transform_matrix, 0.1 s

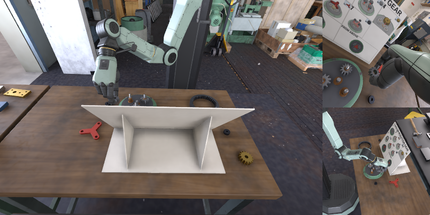R 528 -319 103, 1 -1 -100, 100 4 1, 19, tips 20 29 148, 20 81 150, 8 54 76, -14 51 67. Base. Camera 1006 -88 511, -74 -5 -68, -9 99 4
matrix: -0.037 0.999 0.009 0.528 0.999 0.038 -0.011 -0.319 -0.012 0.009 -1.000 0.103; gripper: 0.019; thumb: 0.020 0.029 0.148; index: 0.020 0.081 0.150; middle: 0.008 0.054 0.076; ring: -0.014 0.051 0.067
base: 0.000 0.000 0.000

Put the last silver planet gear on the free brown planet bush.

matrix: -0.064 0.998 0.001 0.489 0.998 0.064 0.004 -0.297 0.004 0.001 -1.000 0.104; gripper: 0.004; thumb: 0.022 0.044 0.145; index: 0.023 0.066 0.146; ring: -0.014 0.051 0.068
